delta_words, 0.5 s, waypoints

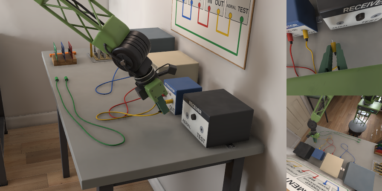R 79 488 984, 44 87 21, 41 1 -91, 12. Base. Camera 1344, 1 40 92, 100 -2 0

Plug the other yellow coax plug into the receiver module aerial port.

R right 34 down 16 near 8 tipnear 1 cw 4 close 12 B500500500
